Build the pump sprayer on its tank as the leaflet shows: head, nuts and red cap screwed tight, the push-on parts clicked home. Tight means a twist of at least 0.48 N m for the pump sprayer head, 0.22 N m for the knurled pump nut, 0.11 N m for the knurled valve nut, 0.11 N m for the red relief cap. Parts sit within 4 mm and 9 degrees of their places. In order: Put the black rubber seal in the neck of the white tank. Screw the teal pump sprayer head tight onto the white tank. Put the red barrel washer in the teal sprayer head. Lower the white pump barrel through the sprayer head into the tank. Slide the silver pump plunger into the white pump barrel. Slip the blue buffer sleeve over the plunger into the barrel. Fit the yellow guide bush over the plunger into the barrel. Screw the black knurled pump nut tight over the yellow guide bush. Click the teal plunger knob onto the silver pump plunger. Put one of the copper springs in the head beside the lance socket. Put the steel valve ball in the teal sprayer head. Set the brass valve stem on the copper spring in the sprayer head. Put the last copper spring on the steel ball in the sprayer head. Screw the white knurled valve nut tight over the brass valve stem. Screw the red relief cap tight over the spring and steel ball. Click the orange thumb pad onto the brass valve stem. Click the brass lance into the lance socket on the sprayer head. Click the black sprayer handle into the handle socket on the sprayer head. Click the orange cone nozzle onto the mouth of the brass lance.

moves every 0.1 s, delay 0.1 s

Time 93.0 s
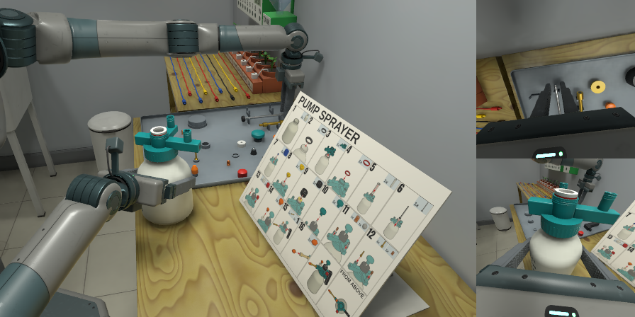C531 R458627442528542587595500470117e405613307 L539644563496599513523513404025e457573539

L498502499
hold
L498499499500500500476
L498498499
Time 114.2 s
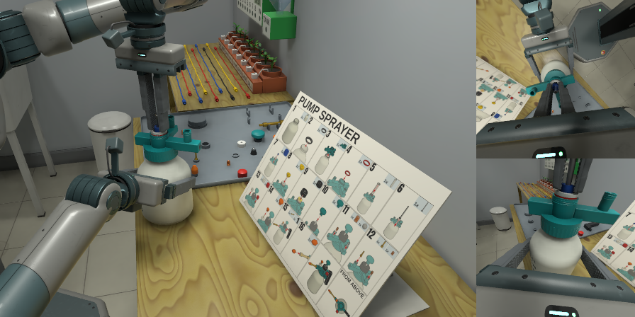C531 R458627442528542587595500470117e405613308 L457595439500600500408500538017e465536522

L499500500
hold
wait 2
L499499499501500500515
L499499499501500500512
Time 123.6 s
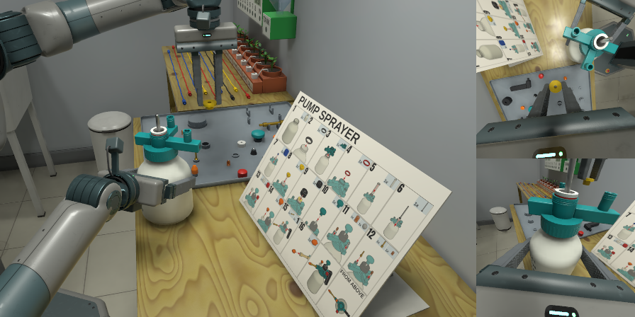C531 R458627442528542587595500470117e405613308 L480592466501600501401501483031e453540544

L452469445500525501500
L454473447500524501500
L457479450500523501500
L465490461499518501500
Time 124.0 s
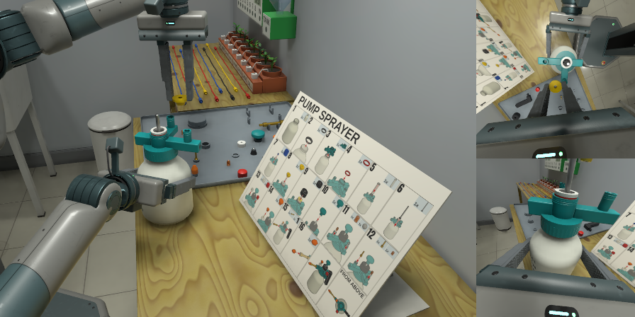C531 R458627442528542587595500470117e405613308 L466582449501600501400501509031e459532531

L475500473499512501500
L486505485
hold
hold
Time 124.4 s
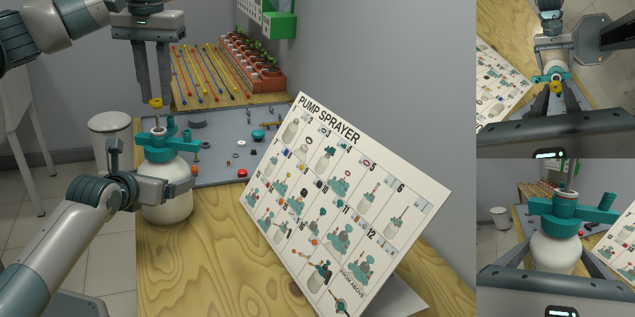C531 R458627442527542587595500470117e405613308 L457580439500600500403500525031e463529522

L498500499500501500500
hold
hold
hold
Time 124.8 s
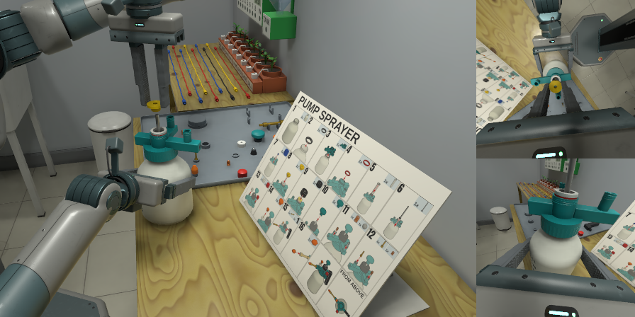C531 R458627442527542587595500470117e405613308 L457581439500600500403500526031e463529522

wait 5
L499500500
hold
hold
L499500500
L499502500
L499503501
L498505500
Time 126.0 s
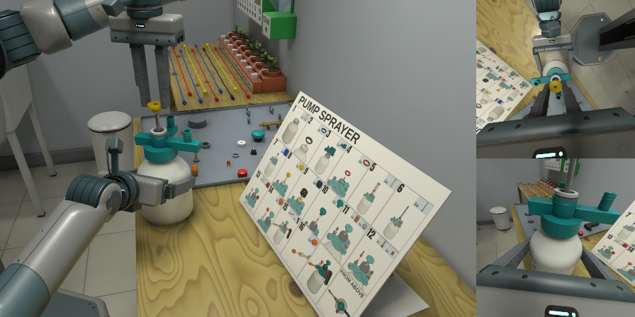C531 R458627442528542587595500470117e405613308 L457582439500600500404500526031e464530522

L498505500
L498504500
L499504500
L499503500
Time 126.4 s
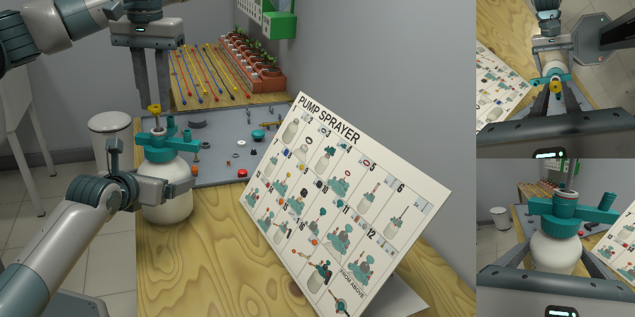C531 R458627442528542587595500470117e405613308 L457583439500600500404500526031e464531522

L499504500
L499505500
L499506500
L499506500
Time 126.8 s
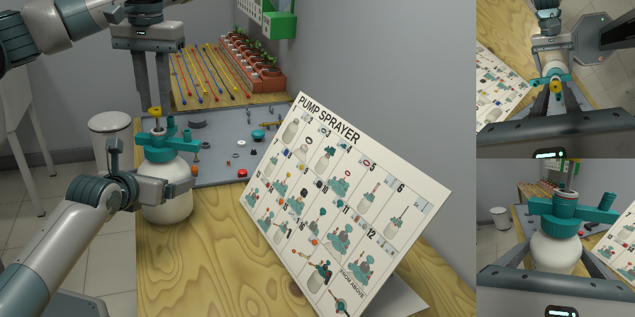C531 R458627442528542587595500470117e405613308 L457585439500600500404500526031e464532522

L498506499
L498506499
L499506499
L499507500
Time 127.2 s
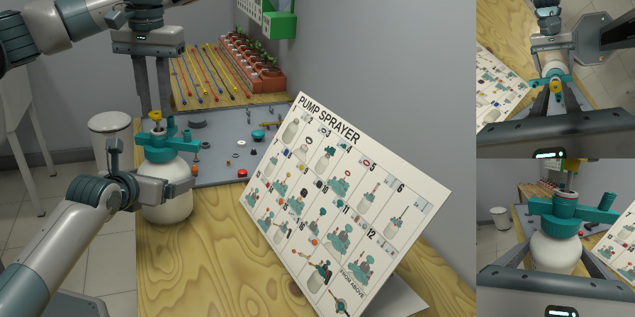C531 R458627442528542587595500470117e405613308 L457587439500600500404500526031e464533522

L499507500
L498507500e500501500
L498506499e501502500
L499506499e501503500
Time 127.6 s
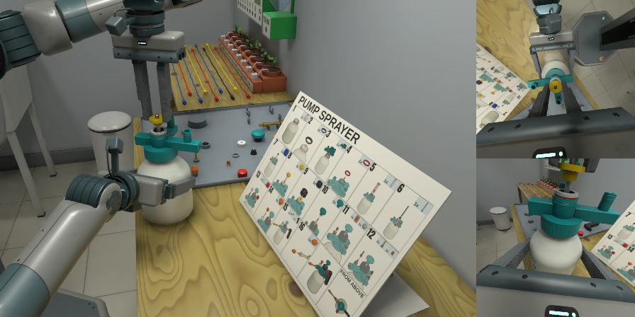C531 R458627442528542587595500470117e405613308 L457590439500600500404500526031e464534522

L499506500e501504499
L499507500
L499507500
L499507500
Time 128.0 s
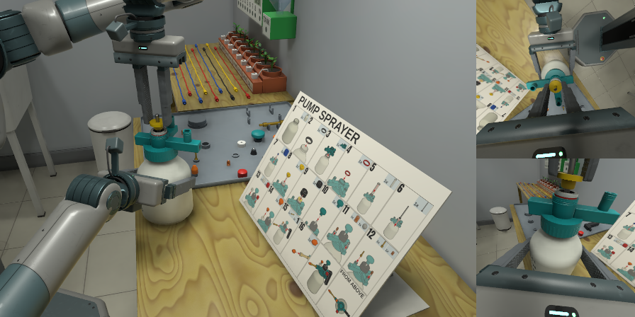C531 R458627442528542587595500470117e405613308 L457592439500600500404500526031e464535523

L499506500
L499506499
L498505499
L498504499
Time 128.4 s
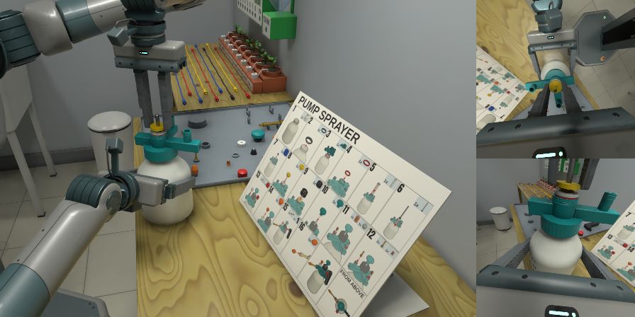C531 R458627442528542587595500470117e405613308 L457594439500600500404500526031e465536523

hold
L499501500
L499501500
L499501500
hold
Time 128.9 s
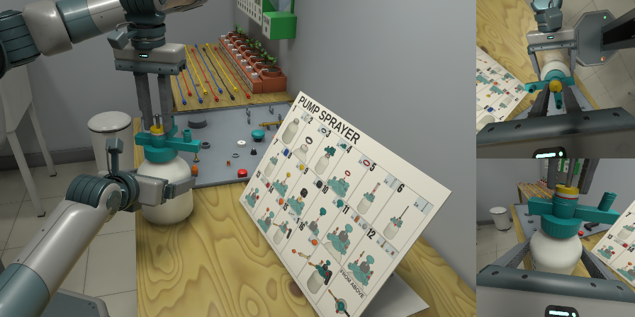C531 R458627442528542587595500470117e405613308 L457595439500600500404500526031e465537523

hold
L499501500501500500514
hold
hold
L499499499500500500500
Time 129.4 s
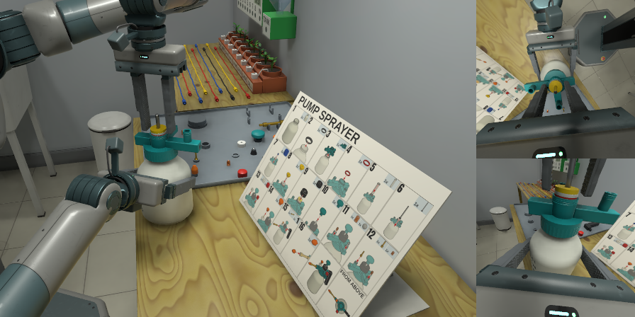C531 R458627442528542587595500470117e405613308 L457596439500600501404500526045e465537523

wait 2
L498488500
L500476501500498500500
L507465507500490500500
L517463515500479500503
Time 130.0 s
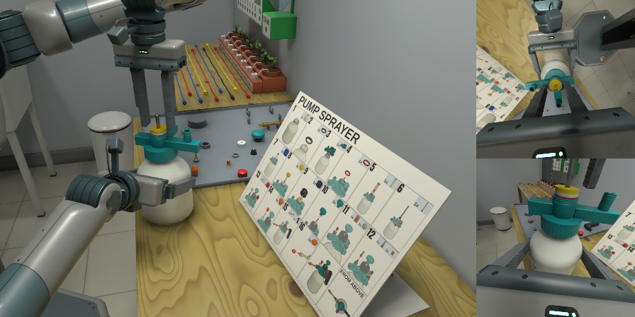C531 R458627442527542587595500470117e405613308 L457592439500600500403500526045e465536523

L532477528500462500500
L545495538500447500500e483503534
L554513546500438500500e481509538
L557523549500434499503e482515536
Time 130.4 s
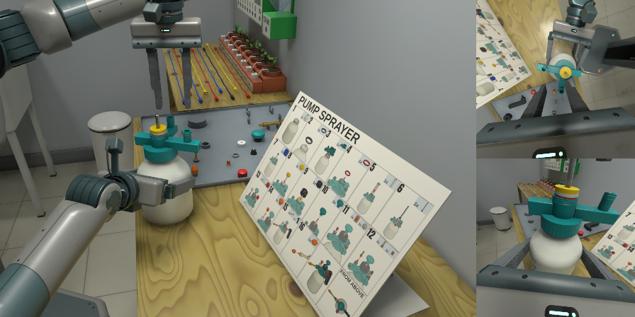C531 R458627442528542587595500470117e405613308 L467586447499600500401499486048e461533529

L558528549501433499500e484518533
L558531549501432499500e486519528
L558532549501432499500
L558532549501433499503
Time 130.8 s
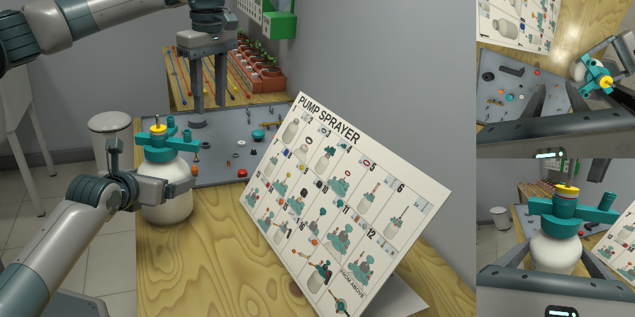C531 R458627442528542587595500469117e405613308 L485594462499600500434499425051e456537540

L558532549501433499500
L558532549501433499500
L558531549501432498500e499512504
L558532549501432498503
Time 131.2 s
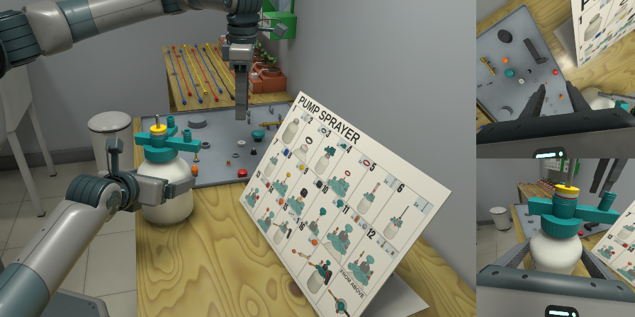C531 R458627442528542587595500469117e405613308 L503604477499600500499500400054e453543545

L558531549501433498500
L558532549501433498500
L558532548501433499500
L558532548501433499504e515513480
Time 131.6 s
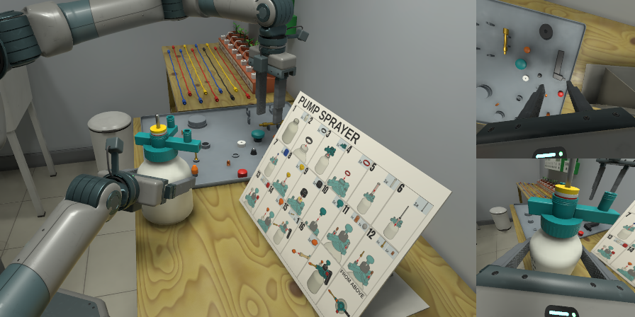C531 R458627442528542587595500469117e405613308 L521614492499600500564501423057e454547545

L557532546501435499500e519512473
L555532545501437498500
L551533542501441498500
L545535538501447498500
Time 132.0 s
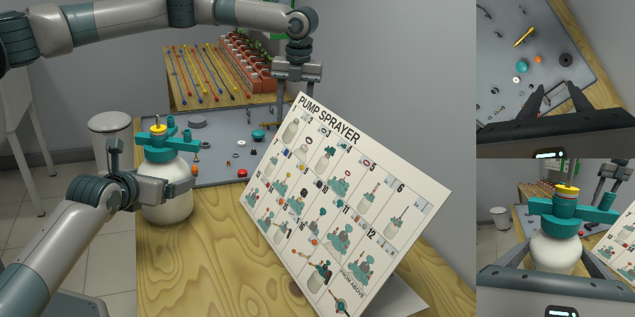C531 R458627442528542587595500470117e405613308 L539624506498600500598502482061e459550538

L534533528501460498500
L522529518501474498500
L511519508
L505510502501494499500
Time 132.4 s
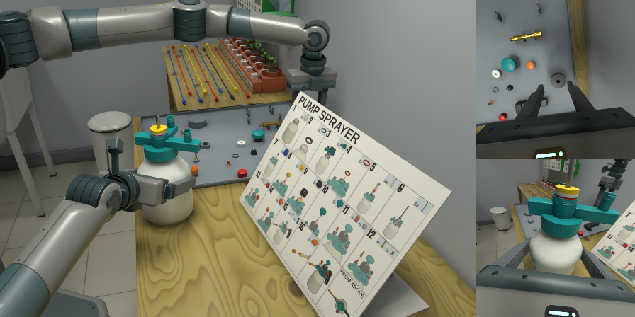C531 R458627442527542587595500470117e405613308 L549634515499600500597501524061e465557528

hold
hold
hold
hold
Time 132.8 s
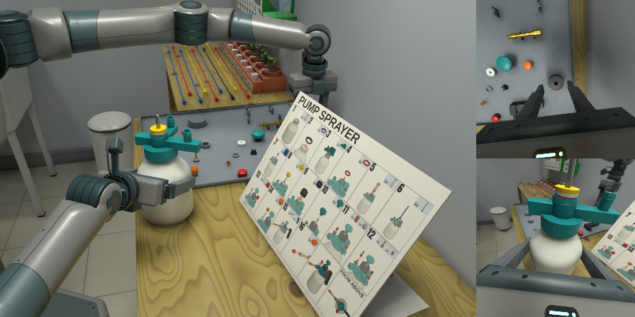C531 R458627442528542587595500470117e405613308 L550636516499600500596501527061e466559526

L498499500
hold
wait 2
L497498499
hold
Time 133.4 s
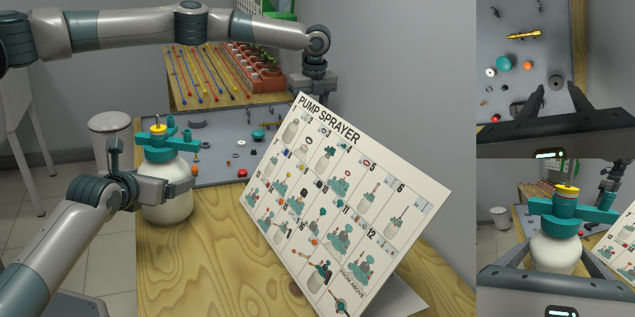C531 R458627442528542587595500470117e405613308 L550636516499600500596500527061e466559526

hold
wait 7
L499498499
hold
hold
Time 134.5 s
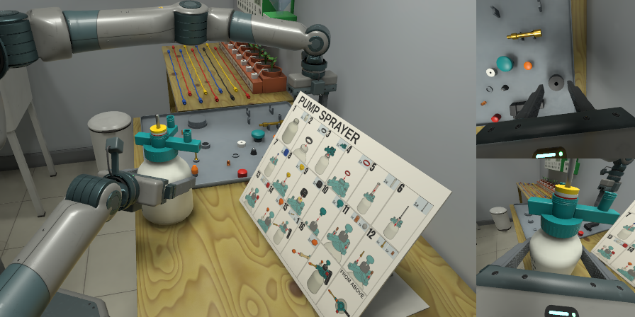C531 R458627442528542587595500470117e405613308 L550636516499600500596500527061e466559526

hold
L498498499
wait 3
L499505499500500499500
L499512499
L499518498
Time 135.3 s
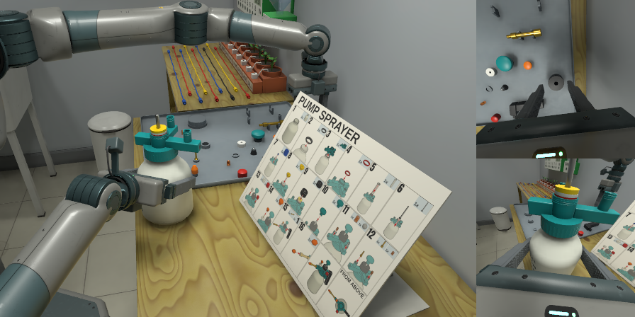C531 R458627442528542587595500470117e405613308 L550636515500600500596500527061e466559526

L500521498
L499520498
L499518500
L498512500
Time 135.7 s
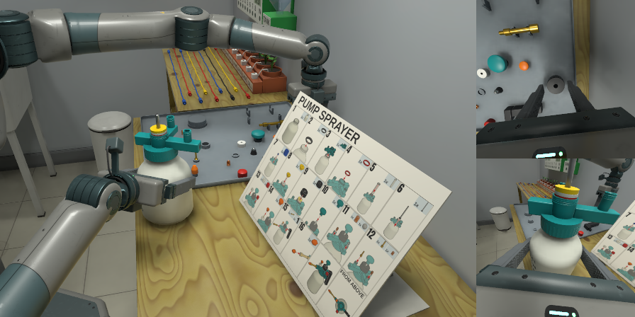C531 R458627442528542587595500470117e405613308 L550643515500600500596500527061e466562525

hold
hold
hold
hold
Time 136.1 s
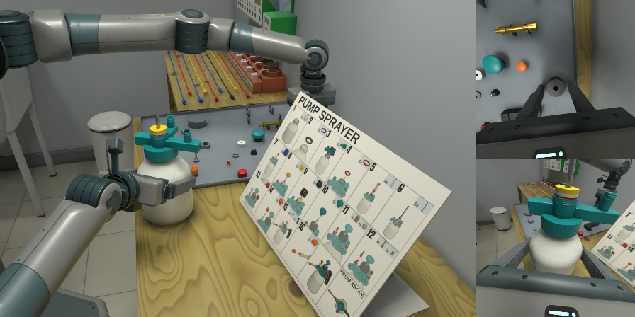C531 R458627442528542587595500470117e405613308 L550646515500600500596500527061e466564525

L499498499500500499481
hold
hold
L498498500500500500500
hold
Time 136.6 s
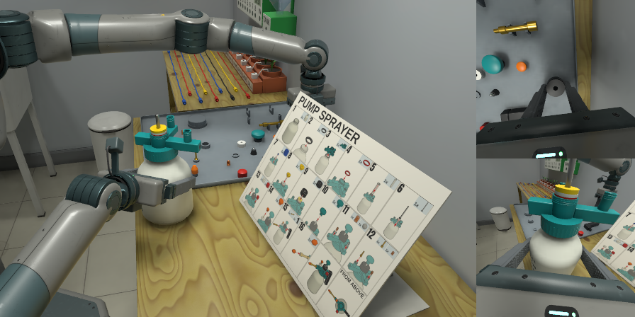C531 R458627442528542587595500470117e405613308 L550646515501600500596499527047e466564525

hold
hold
L497488498
L494477496500501500500e498486504
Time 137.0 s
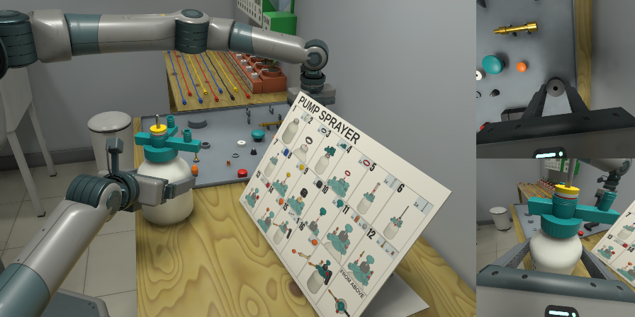C531 R458627442528542587595500470117e405613308 L550646515500600500596500527047e466564525

L484463487500504500500
L471456477500507500500
L459453466500510500500
L450454461499512501500
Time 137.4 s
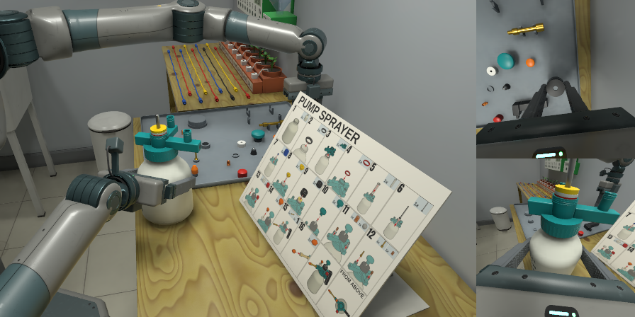C531 R458627442527542587595500470117e405613308 L546636511501600501597499523047e463558531

L445457456499513501500
L443459454499513501500e483480523
L442460453500514501500e486479517
L441461453500514502500
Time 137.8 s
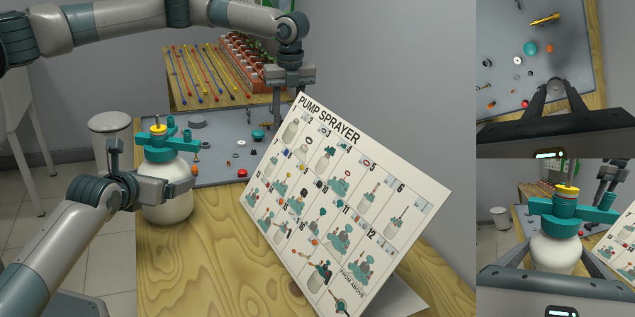C531 R458627442528542587595500470117e405613308 L530623499502600500600498510047e456551542

L441461453500514502500
L441462453500514502500
L442462453500514501500
L441462453500514501500
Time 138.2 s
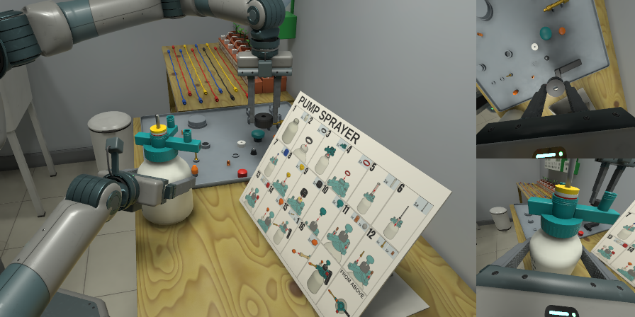C531 R458627442528542587595500470117e405613308 L513612485501600501600499495047e453546545

L442462453500514501500e502481493
L442461452500514501500
L442461452500514502500
L441461452500514502500
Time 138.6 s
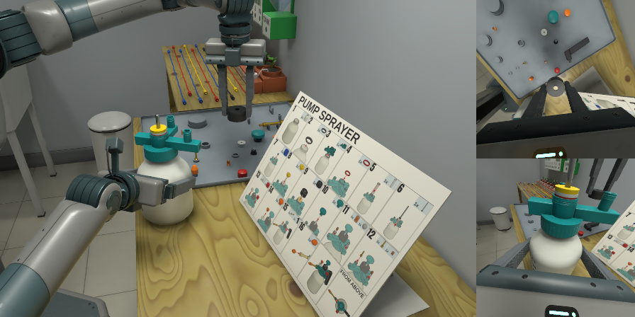C531 R458627442528542587595500470117e405613308 L496600471501600501598499481047e453540545

L441462452500514502500
L441462453500514501500
L442463453499514501500e511472470
L443465454499514501500e511470466
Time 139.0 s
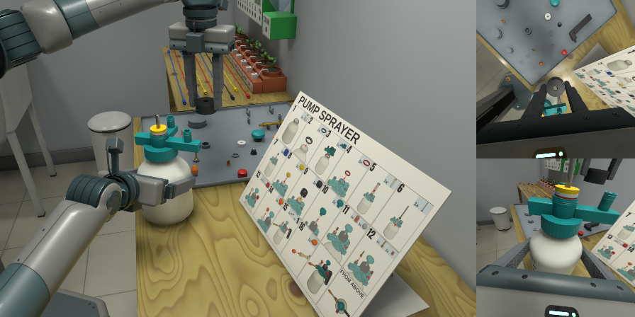C531 R458627442528542587595500470117e405613308 L479589457501600501594499466047e455533538

L445469455500514501500e511470464
L448475457500513501500
L458488466500510501500
L470499476500507501500
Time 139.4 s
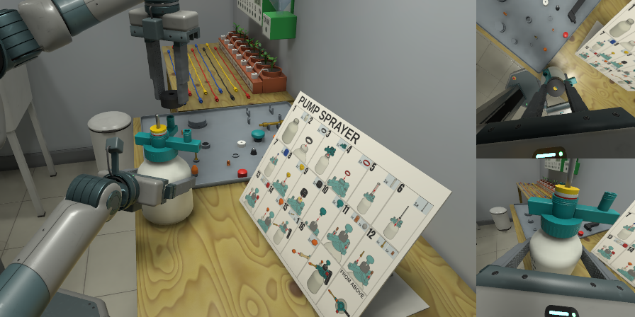C531 R458627442528542587595500470117e405613308 L463580444501600501589499454047e458524529

L483504486
hold
hold
hold
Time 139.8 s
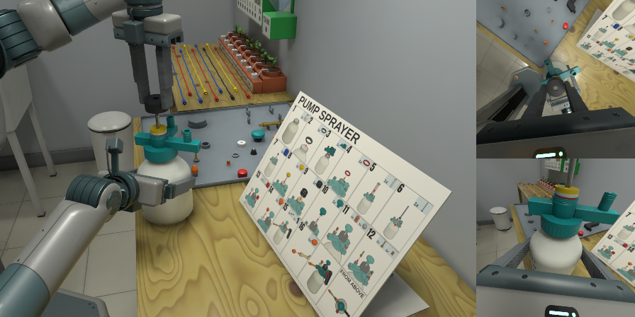C531 R458627442527542587595500470117e405613308 L457581439500600501586500450047e460522523

L498500499
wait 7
L499499500
hold
hold
hold
hold
L499499500
hold
hold
L499500499
L499502499
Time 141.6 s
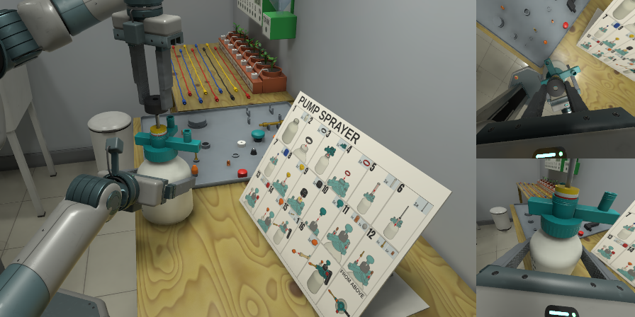C531 R458627442527542587595500470117e405613308 L457581439500600500586500450047e460522523

L499503499
L498504499
L498504500
L498504500
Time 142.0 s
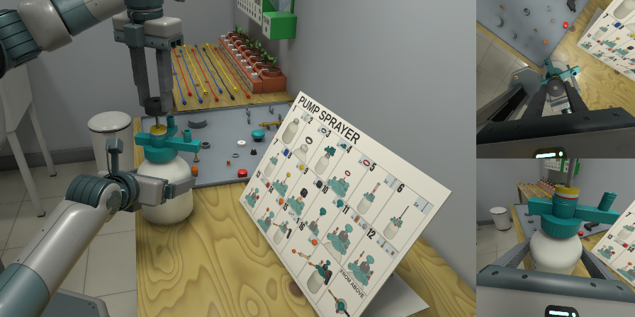C531 R458627442527542587595500470117e405613308 L457583439500600500586500450047e461523523

L499504500
L499503500
L499504499
L498505499
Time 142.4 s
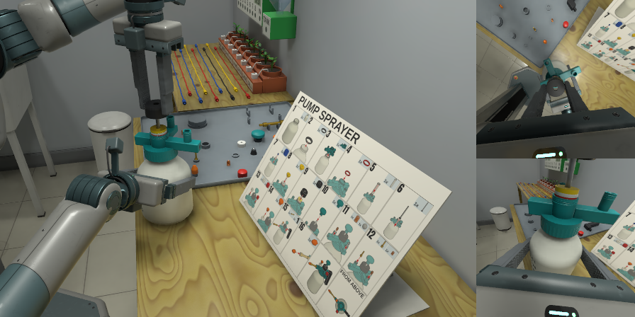C531 R458627442527542587595500470117e405613308 L457584439500600500586500450047e461523523

L498506499
L499506500
L499506500
L499507500
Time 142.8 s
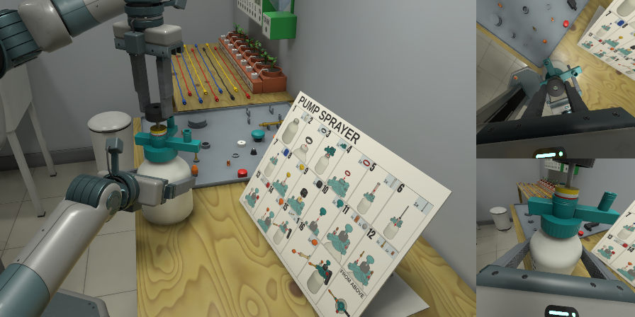C531 R458627442527542587595500470117e405613308 L457586439500600500586500450047e461524523

L499507500
L499507500
L499507500
L498507499
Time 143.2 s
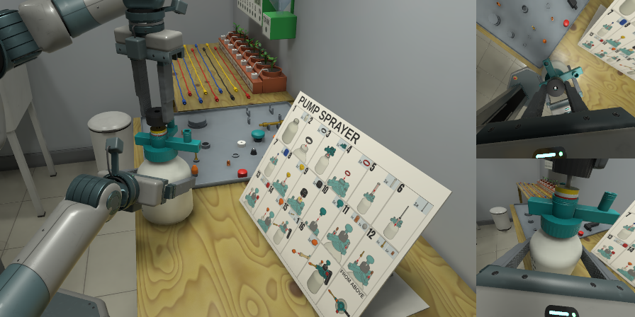C531 R458627442527542587595500470117e405613308 L457588439500600500586500450047e462526523

L498507499
L499507499
L499507500
L499507500
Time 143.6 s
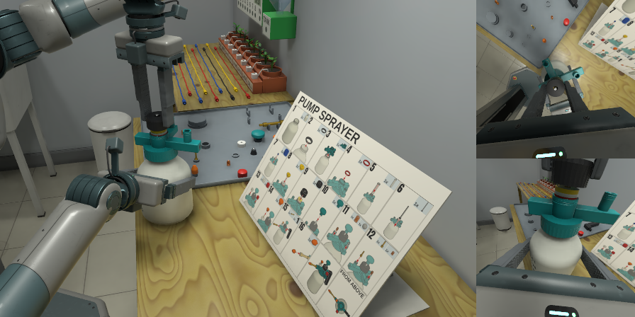C531 R458627442528542587595500470117e405613308 L457591439500600500586500450047e462527523

L498507500
L498507500
L499505500
L499504500
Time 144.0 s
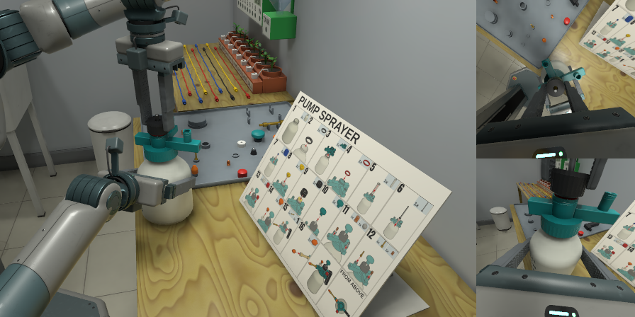C531 R458627442527542587595500470117e405613308 L457593439500600501586500450047e463528523

hold
L499501499
hold
L499501499
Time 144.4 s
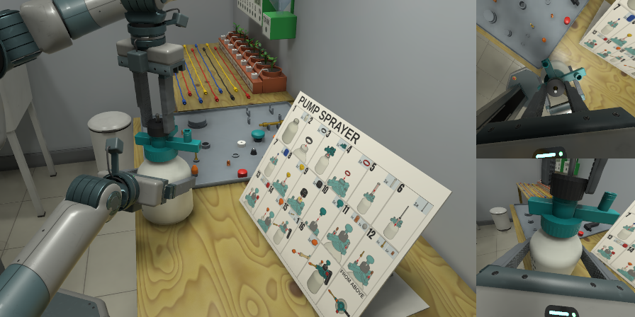C531 R458627442528542587595500470117e405613308 L457594439500600500586500450047e463529523

hold
hold
L499500500499517500500
L499500500499535500500
L499500500500555500500e504512500
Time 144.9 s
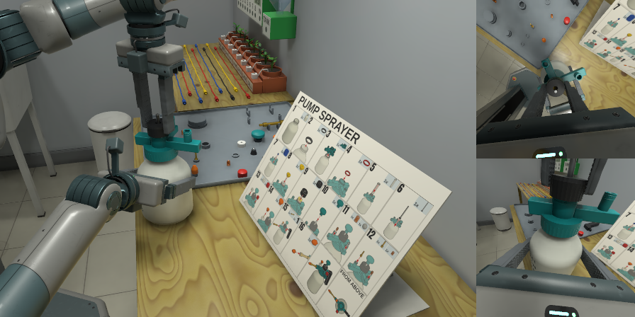C531 R458627442527542587595501470117e405613308 L457595439500600500585500448047e463529523

L499500500500567500500
L499500500500575500500
L499500500500579500500e504513498
L499500500500580500500
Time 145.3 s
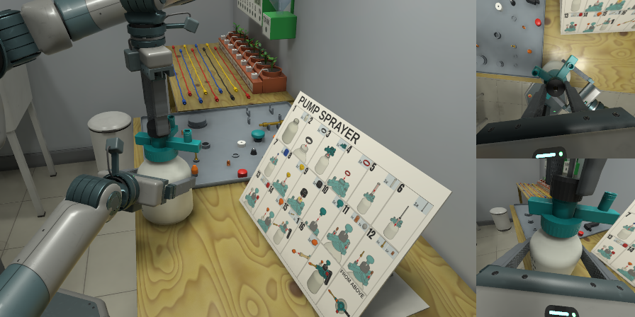C531 R458627442528542587595501469117e405613308 L457595439500600500538500408047e464533523

L499500500500581500500
L499500499500581499500
L500500499500581499500
L500500499500580499500
